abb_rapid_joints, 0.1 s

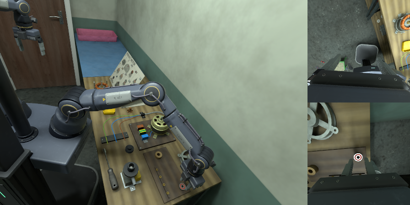R joints 88 49 -34 58 36 62 -61, -71 -753 57, 0 1 -100, -87 -49 -1, 35. L joints -23 6 -8 102 -19 77 19, 380 201 341, 0 0 -100, 0 -100 0, 110. Torso joints 560. Base. Camera -442 -504 780, 79 -4 -61, 9 -98 18
T_ROB_R: MoveAbsJ [88.2,49.4,-34.4,58.2,36.2,62.0,-60.6], vmax, fine, tool0;
T_ROB_R: g_MoveTo 34.7;
T_ROB_L: MoveAbsJ [-22.6,6.0,-8.4,102.5,-19.0,77.5,19.3], vmax, fine, tool0;
T_ROB_L: g_MoveTo 110.0;
Set_torso [560.4];
Set_base [0.0,0.0,0.0];

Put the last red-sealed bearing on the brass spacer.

T_ROB_R: MoveAbsJ [88.2,50.1,-34.1,58.3,36.4,60.9,-60.6], vmax, fine, tool0;
